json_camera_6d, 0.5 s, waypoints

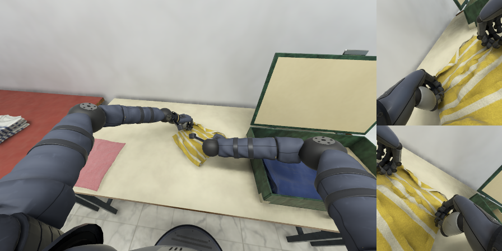R 149 119 704, 8 58 81, 54 -71 46, 0, tips 17 45 120, 20 60 125, 4 61 124, -13 57 122, -27 59 110. L 1 23 801, 14 63 76, -78 55 -31, 0, tips 17 -45 121, 21 -59 124, 4 -59 124, -12 -56 122, -28 -58 109. Base. Head 10 45. Camera 595, 0 -71 -71
{"right": {"position": [0.149, 0.119, 0.704], "rotation": [-0.839, -0.401, 0.368, 0.538, -0.706, 0.459], "gripper": 0.000, "thumb": [0.017, 0.045, 0.120], "index": [0.020, 0.060, 0.125], "middle": [0.004, 0.061, 0.124], "ring": [-0.013, 0.057, 0.122], "little": [-0.027, 0.059, 0.110]}, "left": {"position": [0.001, 0.023, 0.801], "rotation": [0.611, 0.549, -0.571, -0.779, 0.546, -0.308], "gripper": 0.000, "thumb": [0.017, -0.045, 0.121], "index": [0.021, -0.059, 0.124], "middle": [0.004, -0.059, 0.124], "ring": [-0.012, -0.056, 0.122], "little": [-0.028, -0.058, 0.109]}, "base": [0.000, 0.000, 0.000], "head": [0.173, 0.786]}

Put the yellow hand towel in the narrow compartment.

{"right": {"position": [0.150, 0.116, 0.700], "rotation": [-0.839, -0.399, 0.370, 0.539, -0.703, 0.464], "gripper": 0.000, "thumb": [0.017, 0.052, 0.117], "index": [0.020, 0.052, 0.122], "middle": [0.004, 0.058, 0.123], "ring": [-0.013, 0.057, 0.122], "little": [-0.027, 0.059, 0.110]}, "left": {"position": [0.001, 0.019, 0.798], "rotation": [0.610, 0.548, -0.573, -0.780, 0.542, -0.312], "gripper": 0.000, "thumb": [0.017, -0.053, 0.118], "index": [0.020, -0.049, 0.121], "middle": [0.005, -0.056, 0.123], "ring": [-0.012, -0.055, 0.122], "little": [-0.028, -0.056, 0.109]}, "base": [0.000, 0.000, 0.000], "head": [0.173, 0.787]}
